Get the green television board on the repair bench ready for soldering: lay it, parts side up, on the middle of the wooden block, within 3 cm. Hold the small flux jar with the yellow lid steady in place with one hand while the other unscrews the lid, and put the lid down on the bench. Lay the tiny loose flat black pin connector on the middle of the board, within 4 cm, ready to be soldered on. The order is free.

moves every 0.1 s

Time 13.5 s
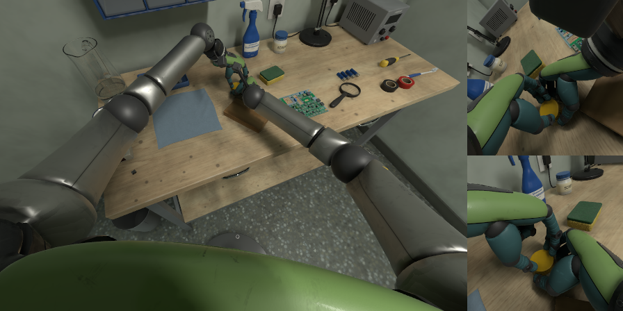C561 R503630405442567547563500578023t515521624i515574625m506545563r490543556l478542551e571595299 L500624405501600501410501456027t514470625i523430625m505426625r490460558l479460552e436581325

L499523500499498501500
L498524500498487501500r500498499l500499499
R499501500 L498524500498476501500
L497524500499471501500
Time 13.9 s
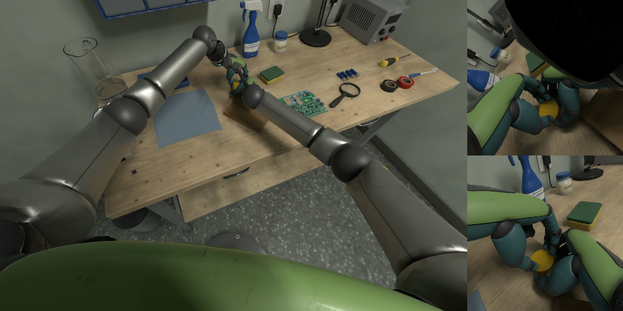C561 R503630406442567547563500578023t515522624i516575625m506545563r490543556l478542551e570595299 L501624405501600501419501441026t509471625i524432625m506427625r490458556l478458551e434584324

L496524501498469501500
L494523502498469501500e496510495
R500501500t504539485i506455481 L493523502498468502500t516456478e500508496
L492523502497467502500
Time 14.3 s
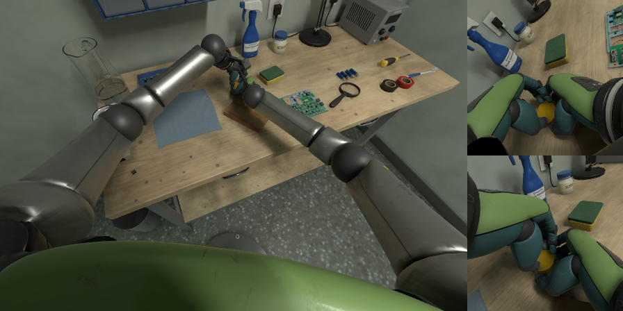C561 R502630405441566546562501578022t513523623i516575625m506545563r490543556l478542551e570595299 L502624405503600503451504413022t499469622i525436624m507427624r490458556l478458551e431586322

L491523502496467503500
L489522502496467503500
L489522501495466503500
R503503500 L489522501495466503500t524459481i496514495
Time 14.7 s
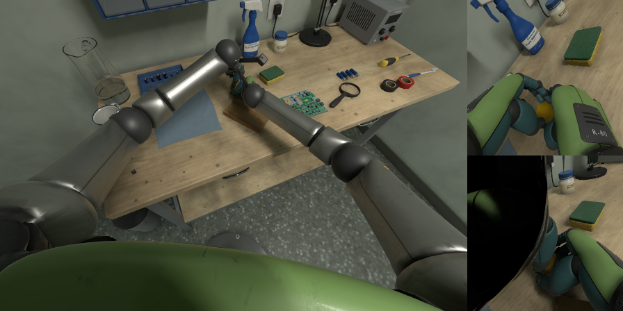C561 R502630405440566545561501579022t511523623i516575625m506545563r490543556l478542551e570595299 L503625405503600504493504400020t495467621i525438624m508426623r490458556l478458551e437588322

L489522500495469503500
Rt508538485i506455480 L489522499495479502500
L491523499495491502500
R503503501 L491523498496496502500
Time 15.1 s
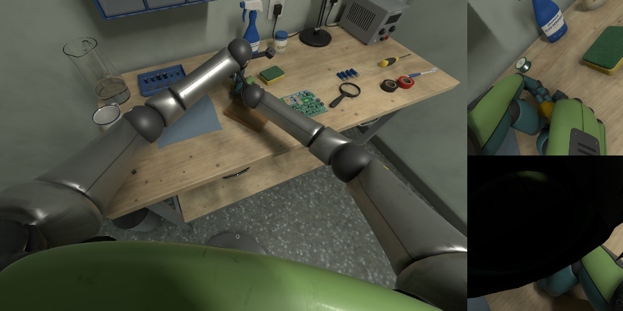C561 R502630405441566546562500579022t513523623i516575625m506545563r490543556l478542551e570595299 L502624406502600503520503402023t501469623i525434625m506426624r490458556l478458551e444587322

hold
hold
L492505498t517459480i496518493m500521493
L492489498496501501500t516468487i497514495m500518495r500500502l500501501
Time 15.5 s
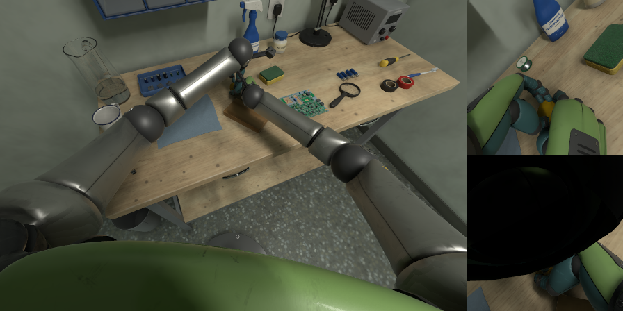C561 R502630405441566546562500579022t514522624i516574625m506545563r490543556l478542551e570595299 L502624405501600503522502402024t503469623i525434625m506426624r490458556l478458551e444587322

L495486500498517501500t511489497i498506499m500512499r500501504l501502505e482493503
Rt502542483i506459483 L498488501500534500500t508504500i498501500m500507500r500501506e471494501
Rt499539484 L498495502501542500500t503515502i501492502r500501504l501501506
R501504500499500500500 L499499501500544499500t500515503
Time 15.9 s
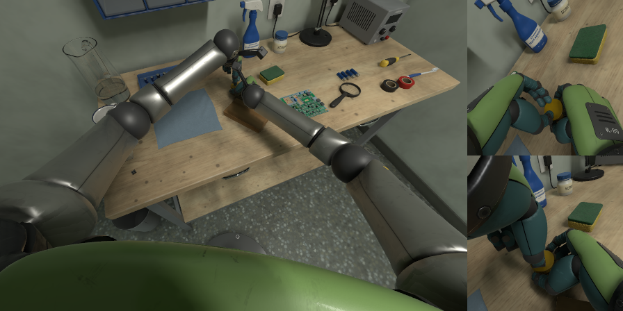C561 R503630405442567547563499578020t519523624i517572624m506545563r490543556l478542551e571595299 L500621404499600500480500402019t515468623i523434625m506433625r490459562l479461557e435585322

L500498500500544499500r500500502l500501502
L500499501501543499500i500499500m500499500r500500502l500500502
Rt501538484i505458481 L499499501501543499500r500500502l500500501
L499499501500543499500r500500502
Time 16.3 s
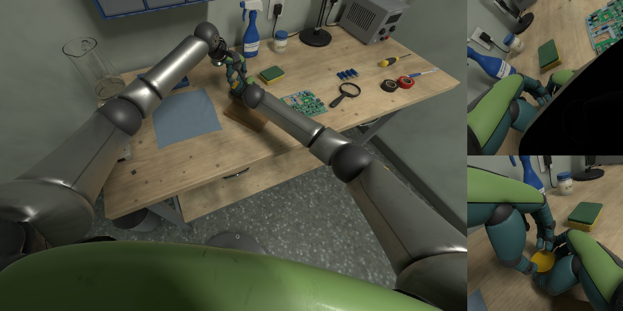C561 R503630405442566547562500578020t517523624i517572624m506545563r490543556l478542551e571595299 L500620404500600500425500434028t515475624i524432625m506432625r490459564l479461559e432582323

L500499501500543500500
L501501501501541500500r500501501
L501506500501526499500r500501501
L500512500
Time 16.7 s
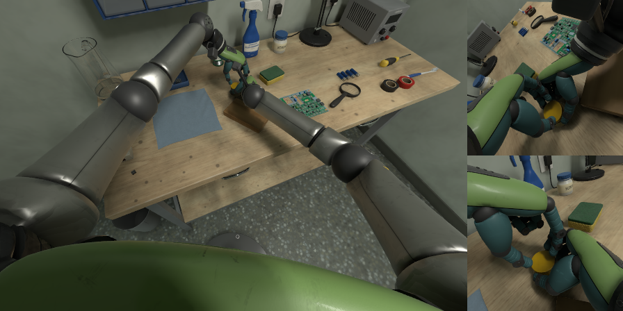C561 R502630405442566547562500578020t517523624i516572624m506545563r490543556l478542551e571595299 L500621405500600500401500483028t515475624i524432625m506432625r490460566l479461560e444574327

L499515500
Ri506459482 L500515500500498501500
L500512500500485502500m501497501
L500510500499470502500i500498501m501495501
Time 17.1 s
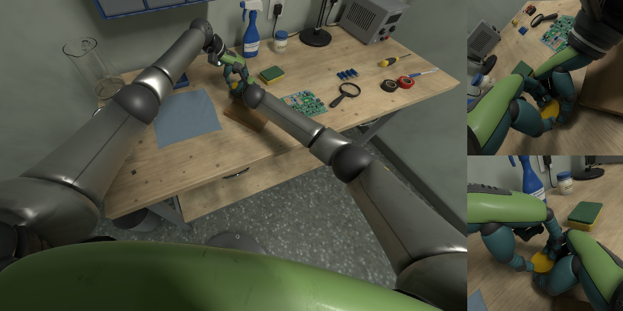C561 R503630405441566547562500578020t517523624i516572624m506545563r490543556l478542551e571595299 L500624405501600501403501475025t515475624i524434624m506435624r490460566l479461560e442578326

L499510500499463501500e475530486
L498510500499458502500i500496502m500494502e483528486
L497510501499454502500i500495502
L497511501499452502500i500495501
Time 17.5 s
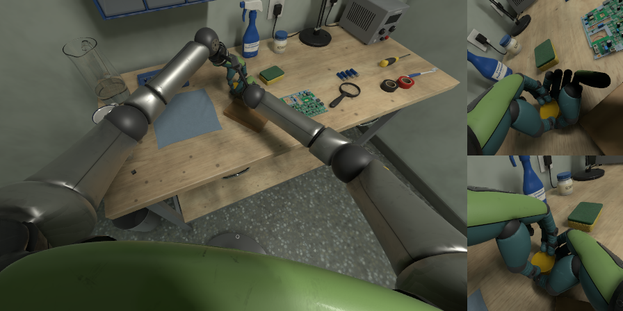C561 R503630405441566547562500578020t516523624i516572624m506545563r490543556l478542551e571595299 L501624405501600501434501425027t514475624i524434625m507431625r490460566l479461560e434588321

L497511501498450501500t502500500i500494501
L497512500498448501500m499498502
L497511500498449502500
L497502499499464502500i500494501
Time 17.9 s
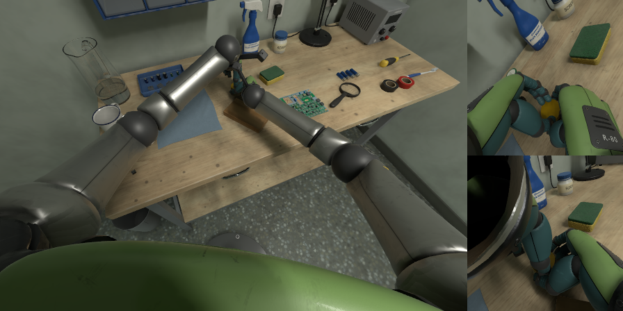C561 R502630405442566547562500578020t516524624i516572624m506545563r490543556l478542551e571595299 L501623405501600501502501400027t515474624i523433625m507431625r490460566l479461560e441590321

L497492499
L497490500499514501500t500501500i500499500
L500493501500538500500i500503499m500501499
Re501498501 L499498501500549500500m500503498
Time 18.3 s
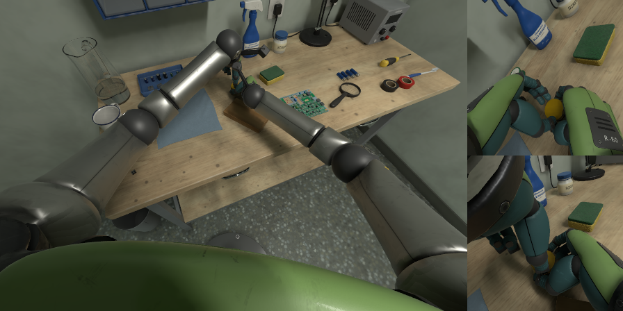C561 R503630405442566547562500578020t516523624i516572624m506545563r490543556l478542551e571595299 L500620405500600500487499401031t516475624i524429626m506429627r490460566l479461560e439589321

L500499500501551499500i500503500
L500499501501550499500
L500499501501549499500
L501499501501546499500e508476512
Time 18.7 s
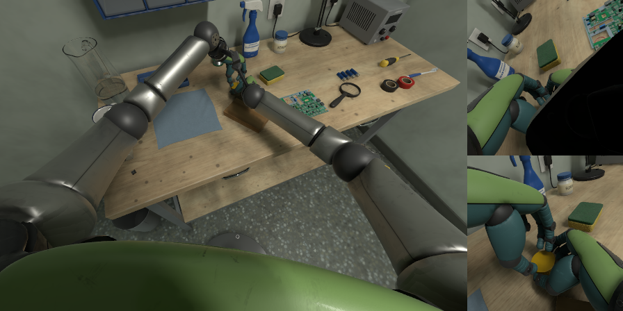C561 R503630405442566547562500578020t516523624i516572624m506545563r490543556l478542551e571594299 L500620405499600499423499437028t515475624i523432626m506432625r490460566l479461560e435585323

L500500500501542499500e518471513
Rt501538484 L499500501501537499500
L501506500500524499500
L501512500
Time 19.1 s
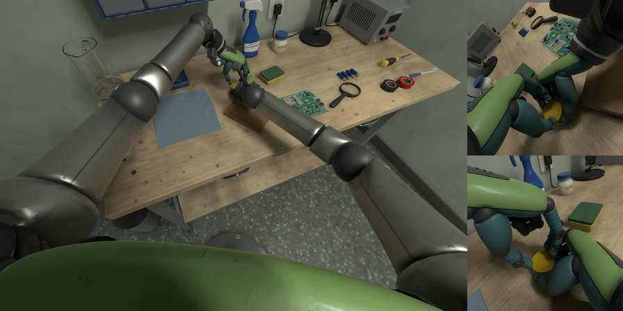C561 R502630405442566547562500578020t516523624i516572624m506545563r490543556l478542551e571594299 L500621405501600500401501483028t515475624i523432626m506433625r490460566l479461560e444574327

L499515500
L500516500500497501500
L501513500500484502500m501496502
L499511500499469502500i501497500m501494502e473532487
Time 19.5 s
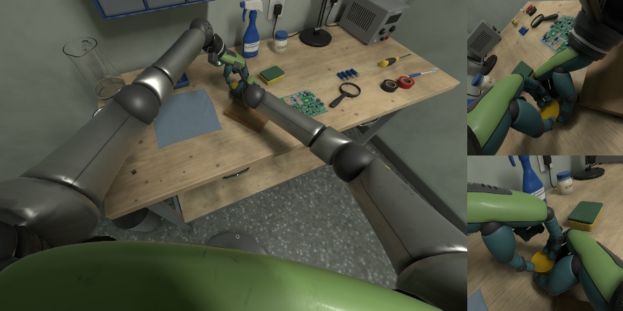C561 R503630405441566547562501578020t517523624i516572624m506545563r490543556l478542551e571594299 L500624405502600500402502480025t515475624i523435625m506436624r490460566l479461560e442578326

L498511500499461502500e474532485
L498511501499456502500i500495501m500494502
L498511501499454502500t500499501i500494502m499494503
L497511501499452502500
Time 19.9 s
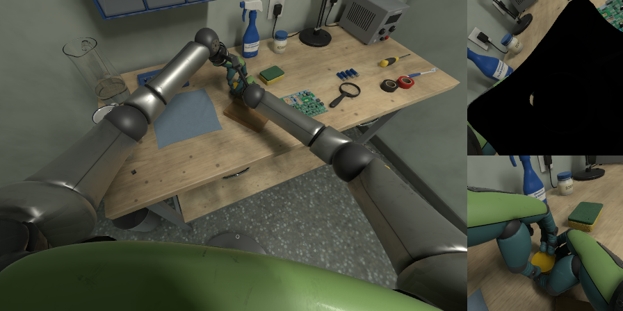C561 R503630405441566547562500578020t516524623i516572624m506545563r490543556l478542551e571594300 L501624405501600501436501424027t514475624i524434624m507432624r490460566l479461560e433588321

L497511500498452501500i500494502m499495503
L497512500498450501500i500494501
L497512500498449501500
L497503500499464502500
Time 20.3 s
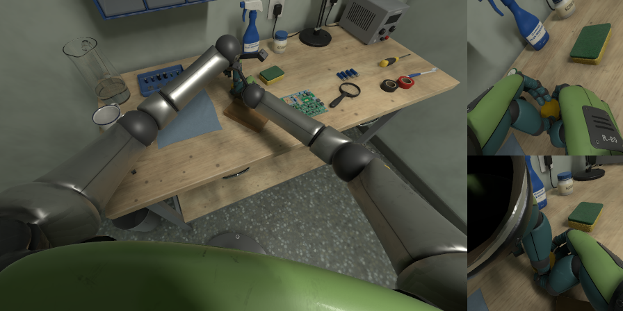C561 R502630405441566547562500578020t516524623i516572624m506545563r490543556l478542551e571594300 L501623405502600501503501400026t514474625i524432625m506432625r490460566l479461560e441590321

L497492500t501502500
L497490500499513501500i500499500m500496502
L500493500500538500500t500500499i500503499m500501499
L499499501500549499500m500504498
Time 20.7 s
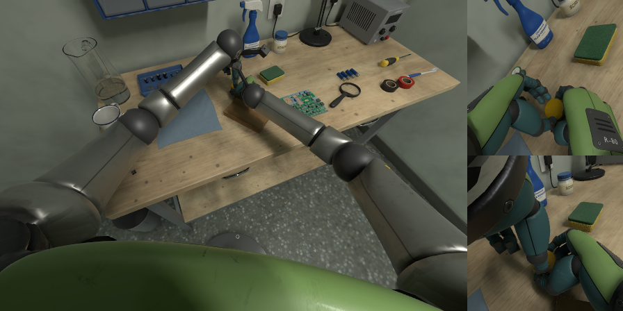C561 R502630405442566547562500578020t516524623i516572624m506545563r490543556l478542551e571594299 L500620405499600500488499401032t515475625i524429625m506428627r490460566l479461560e439589321

L500500501501551499500i500503500
L500499501501549499500
L501499500501548499500
L501499500501546499500e506476511
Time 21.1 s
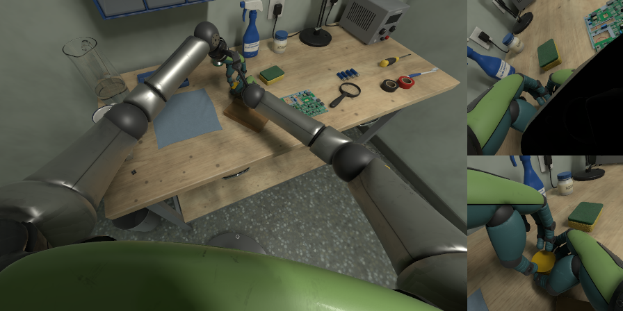C561 R502629405442566547562500578020t516524623i516572624m506545563r490543556l478542551e571594299 L500620405499600499430499429028t515474624i524432625m506431625r490460566l479461560e435585322

L500499500501542499500e516471513
L499499502501539499500
L501506500500524499500
L501512500500509500500
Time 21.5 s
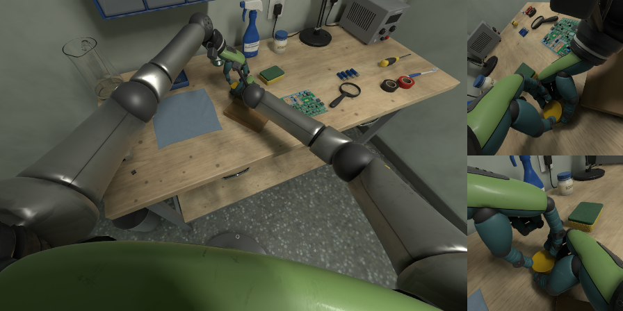C561 R502630405442566547562500578020t516524623i516572624m506545563r490543556l478542551e571594299 L500621405501600500402501482027t515474624i524432625m506432625r490460566l479461560e444574327

L499515500
L500515500500498501500m501498501
L500513500500485502500m501496501
L499511500499470502500
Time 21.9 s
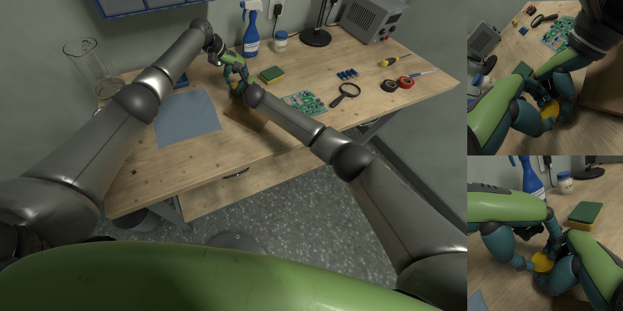C561 R503630405441566547562501578020t516523624i516572624m506545563r490543556l478542551e571594299 L500623405502600500402502480025t515474624i524434625m506435624r490460566l479461560e442578326

L498511500499462502500i500497501m500494502
L498511501499459502500t500501501i500496501m500494502
L498512501499457502500m500494502
L497512501499454502500i500495501
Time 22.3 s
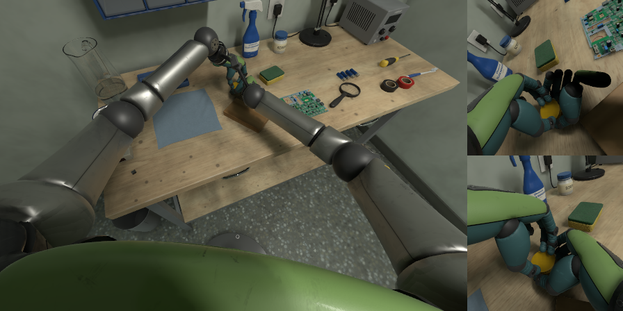C561 R502630405441566547562500578020t516524623i516572624m506545563r490543556l478542551e571594300 L501623405501600501427501431026t515475624i524434625m507433624r490460566l479461560e432585322

L497512500498452501500i500494501m500494502
L497512500498450501500
L497513500498448502500t502501500e528504501
L497513500499461502500i500495502m499496503e525501501
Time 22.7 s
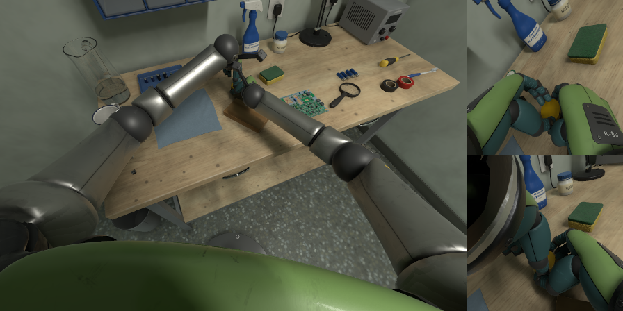C561 R502629405441566547562500578020t516524623i516572624m506545563r490543556l478542551e571594300 L501623405501600501499501400027t514474625i524433625m507432624r490460566l479461560e438587322

L497513499499481501500t502501500
hold
L497513500
Li500494502
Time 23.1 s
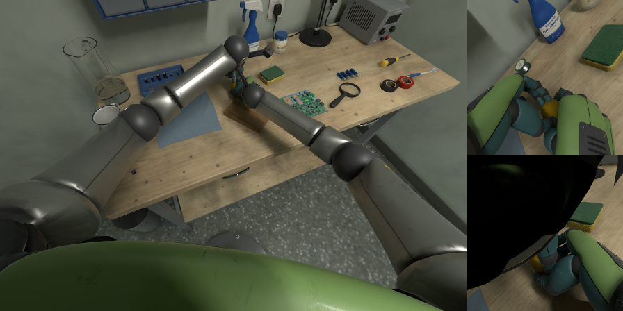C561 R502629405441566547562500578020t516524623i516572624m506545563r490543556l478542551e571594300 L501623405501600502515501401027t515475625i523433625m506432625r490460566l479461560e442587323

L497513499498499501500m500495503
Li501493501
hold
hold
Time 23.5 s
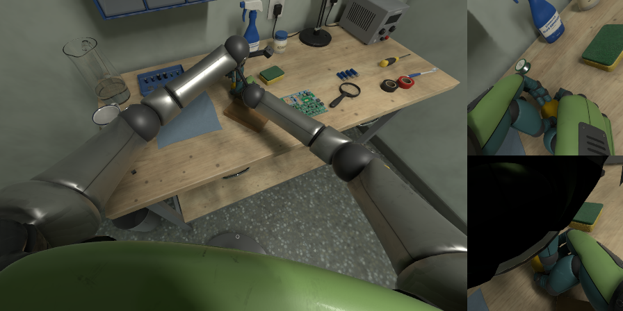C561 R502629405441566547562500578020t516524623i516572624m506545563r490543556l478542551e571594300 L501623405501600502515502401028t516475625i523433625m506432625r490460566l479461560e442587323

L497502500i501492501m500494503
L497492500498502500500t499501500i501492501
L498491500499515500500i500498500m500494502
L500495500500530500500i500504499m500501498
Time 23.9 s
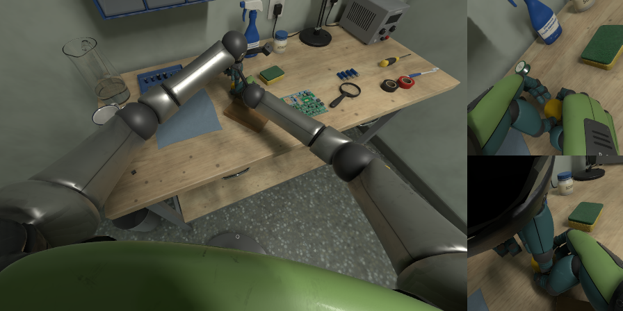C561 R502629405442566547562500578020t516524623i516572624m506545563r490543556l478542551e571594299 L500620405500600500505500400035t515476625i524425626m506426628r490460566l479461560e439586323

L499499501500537500500i500505499m500504498
L500499501501539499500t500499500m500504498
L500499500501539499500i500502500e484493501
L500501500501536499500
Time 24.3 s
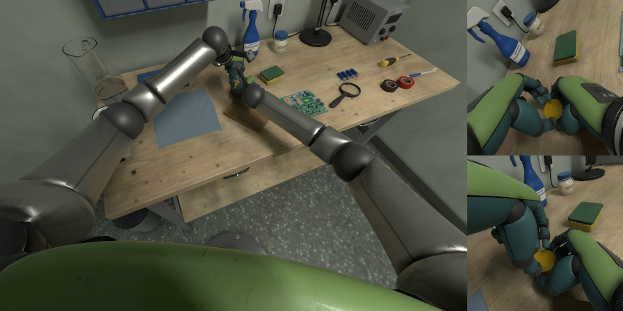C561 R502629405442566547562500578020t516524623i516572624m506545563r490543556l478542551e571594299 L500620404500600500450500413030t515475625i524430625m506430626r490460566l479461560e431584322

L500506501500522499500m500501500
L500512501
L500514500500501500500
L500512500501497500500
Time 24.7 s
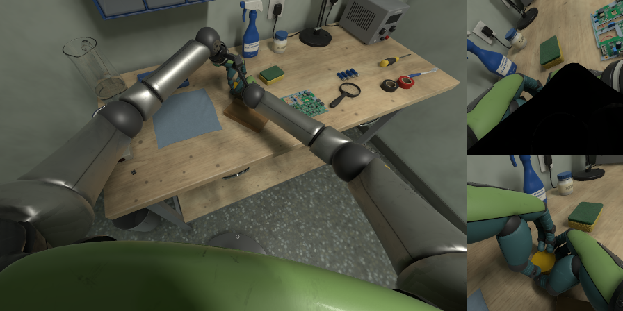C561 R502629405442566547562500578020t516524623i516572624m506545563r490543556l478542551e571594299 L500623405501600500434501425028t515475625i524432625m506432625r490460566l479461560e431584322

L499513500499483501500
L498513500498469501500m500498501
L497513499498462502500t501500500i499497501
L497513499498461502500m500497501
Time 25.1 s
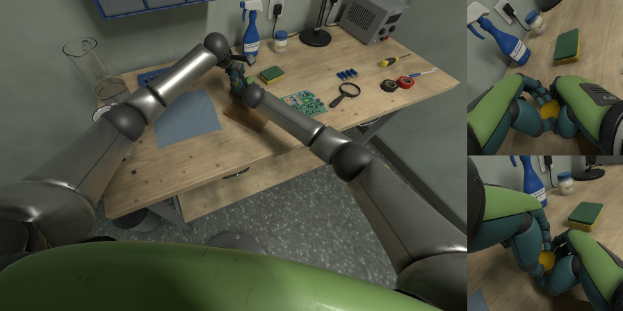C561 R502629405442566547562500578020t516524623i516572624m506545563r490543556l478542551e571594300 L501623405502600501460502408027t514475624i524433625m506433624r490460566l479461560e433587322

L497513499498461501500i499496501
L497513499498462501500m501497502
L497513500498476502500i500496501m501496502
L497513499498491502500t502501500i500496501
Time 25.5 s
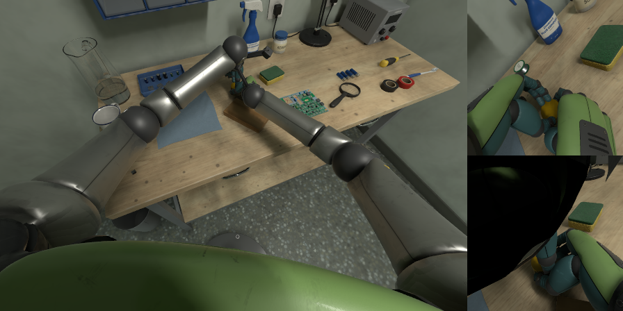C561 R502629405441566547562500578020t516524623i516572624m506545563r490543556l478542551e571594300 L501623405501600502513502401027t514475624i523433625m506432624r490460566l479461560e441588322

Lt502501500
Li500495501
L497513500m500495502
Lt502502500
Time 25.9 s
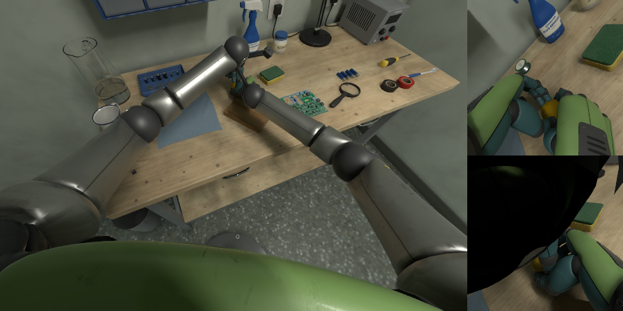C561 R502629405441566547562500578020t516524623i516572624m506545563r490543556l478542551e571594300 L501623405501600502515502401028t515475624i523432625m506432624r490460566l479461560e442588322

Li500494502m500495503
Lm500494503
hold
Lt501502501
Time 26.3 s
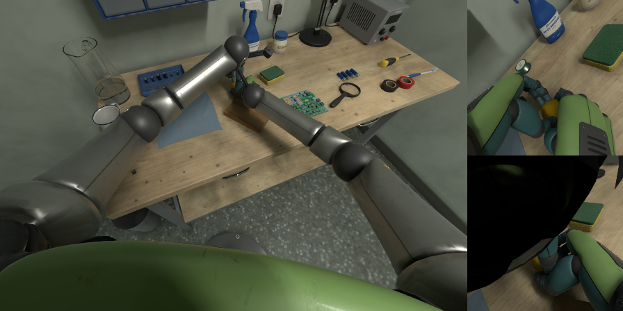C561 R502629405441566547562500578020t516524623i516572625m506545563r490543556l478542551e571594300 L501623405501600502515502401028t516475624i523431626m506432625r490460566l479461560e442587322

Lt501504501i501493501m500492503
L497504498t500510501i501486500m500486502
L498492498t500513500i500491499m500482502
L498488499t500514500i500497499m500483502
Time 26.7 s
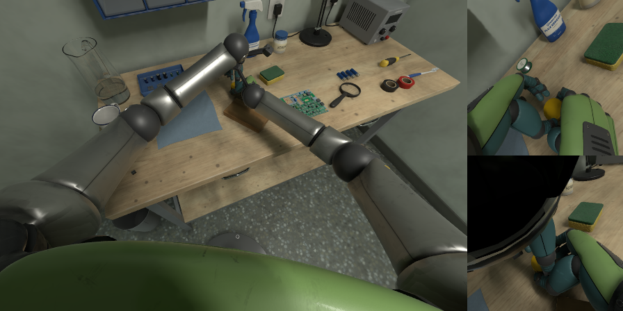C561 R502629405442566547562500578020t516524623i516572624m506545563r490543556l478542551e571594299 L500621405500600501515501401048t516481624i524419626m506417627r490460566l479461560e442587322

Lt499512499i500502499m500499499
L501497499t499510500m500506499
Lt499510500m500507499
L502503499m500504499
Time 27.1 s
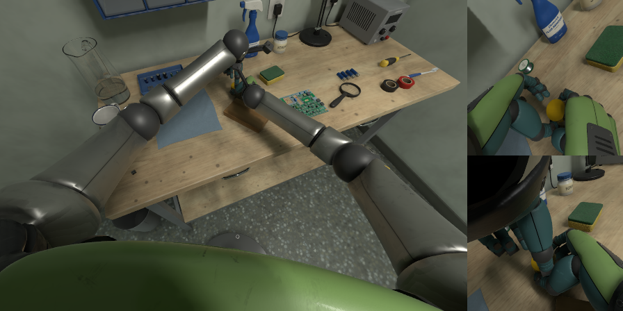C561 R502629405441566547562500578020t516524623i516572624m506545563r490543556l478542551e571594299 L499620405500600500516500401048t515485624i524422625m506421626r490460566l479461560e442586322

L502509499e499501500
R501504501 L501513499
L501515498t501508500
L501514498
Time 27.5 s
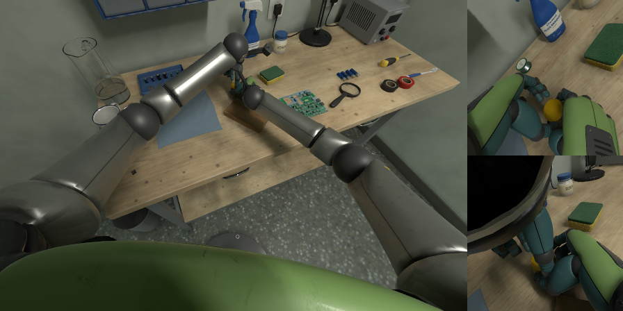C561 R502630405441565548562499578020t516524623i516572624m506545563r490543556l478542551e571595299 L500622405501600500515500401047t515484624i524422625m506422625r490460566l479461560e442586323

hold
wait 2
Lt501500500i500503500m500504500
Lt500497500i500505500m500505500
Lt500496500m500505500
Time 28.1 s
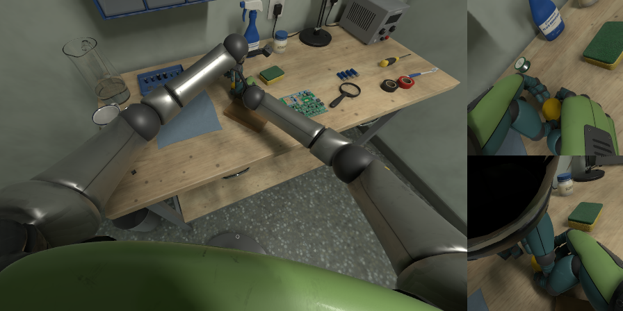C561 R502630405441565548562499578020t516524623i516572624m506545563r490543556l478542551e571595299 L500623405501600499515499401043t515481624i524423625m506424625r490460566l479461560e442587322

Lt499498501i500504500m500505500
Lt499503501i500499500m500505500
Lt499498500i500501500m500501499
Lt500495499i499503500m500502499r500499498l500500498
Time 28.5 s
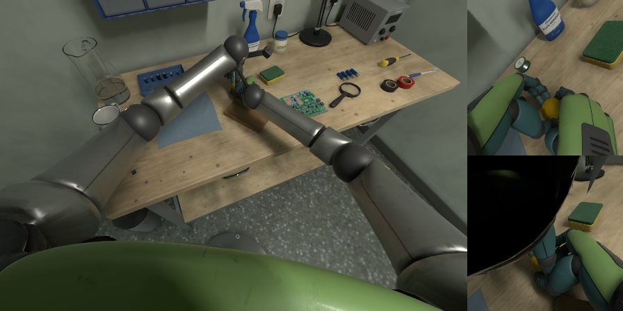C561 R502630405441566547562499578020t516524623i516572624m506545563r490543556l478542551e571595299 L500624405500600500515500401037t516478624i524425625m506428625r490460566l479461559e442587322

Lt499494499i499505500m500503499r500500497
Lr500500497l501500497
Lr500500497l501499498
hold
L499504499r500499499
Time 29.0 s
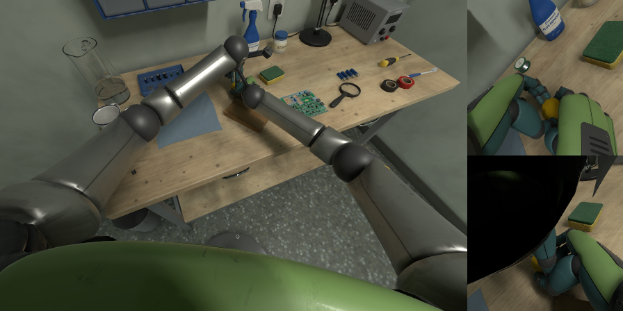C561 R502630405442566547562500578020t516524623i516572624m506545563r490543556l478542551e571595299 L500624405500600500515500401035t516477624i523426625m506428625r490460562l479460556e442587322

L499499499
L499494499
L500490500t500496499i500504499m500504499l500500499
L501489500t500496499i500502499m500505499r499500499
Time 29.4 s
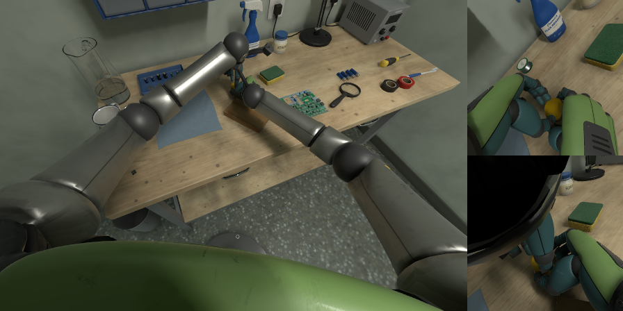C561 R502629405442566547562500578020t516524623i516572624m506545563r490543556l478542551e571594299 L500621404500600500516500401026t515472623i523430625m506431624r490459562l479460555e441586322

L501493500t500495499i500503499m500505499r499500498l500500499
Lt500494499i500503500m500504499r500499498l500500499
Lt500503502i501500501m500500501r500501505l500501505
Lt500502502i501501501m500502502r500501506
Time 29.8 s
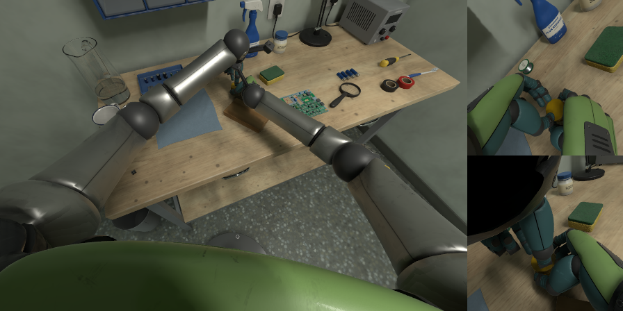C561 R502629405442566547562500578020t516524623i516572624m506545563r490543556l478542551e571594299 L500619404500600500516500401022t515470624i524432625m506434624r490460563l479461557e441586323

Lt500501502i500503501
Lt500497500i500504500m500504500
Lt500495500i500505500m500506500
Lt500495500i500505500
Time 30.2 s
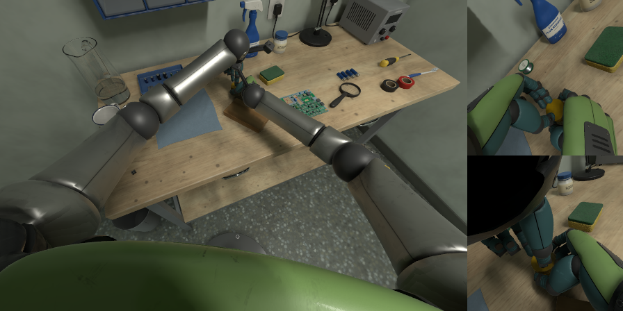C561 R502629405442566547562500578020t515524623i516572624m506545563r490543556l478542551e571594299 L500619404500600500516500401014t515467624i524437625m506440626r490460566l478461560e441586323

Li500505500m500505500
Lt500496500i500505500m500506500
Lt499496500i500505500m500506500
Lt499495500i500505500m500506500
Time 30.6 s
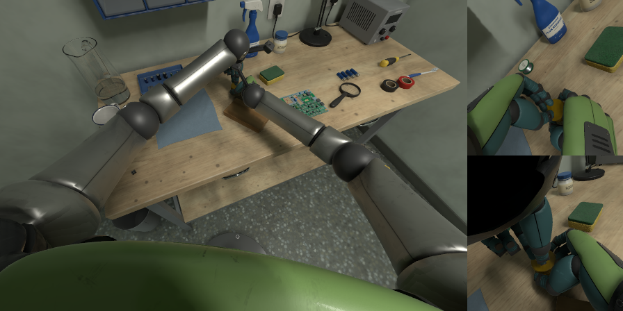C561 R502629405442566547562500578020t515524623i516572624m506545563r490543556l478542551e571594299 L500619404500600500516500401002t515462625i524443626m506447626r490460566l478461560e441586323

Lt500504500i500497500m500493500
L500502501t500511500i500489500m500486500
L501503501500506500500t500514500i500487500m500484500
L501502501500526500500
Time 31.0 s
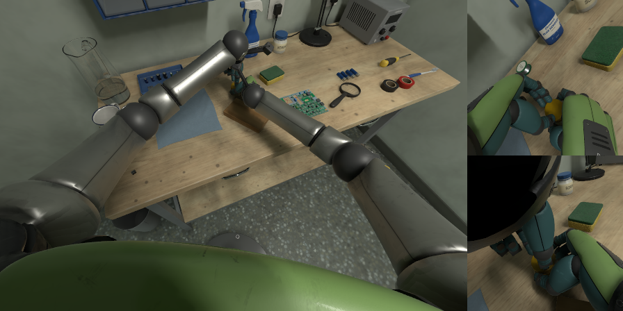C561 R502629405442566547562500578020t515524623i516572624m506545563r490543556l478542551e571594299 L500620404500600500507500400024t515473625i524433626m506433626r490460566l478461560e441586323

L500500500500543500500
L499500500500550500500
L500500500500550499500e483491502
L499499501500547499500e491485505
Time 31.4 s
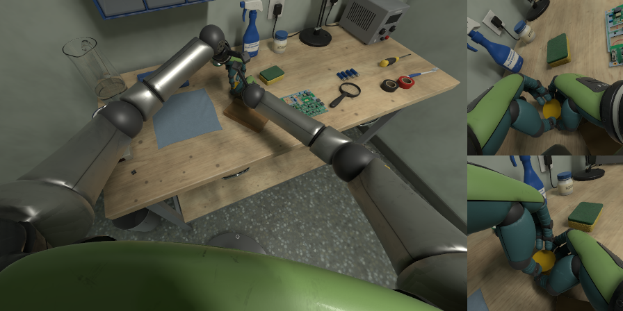C561 R502629405442566547562500578020t515524623i516572624m506545563r490543556l478542551e571594299 L500620404499600499438499421029t515475625i524431626m506431626r490460566l478461560e432584322

L499499501501546499500
L500500501501544499500
L501500501500542499500
L501502500500536499500
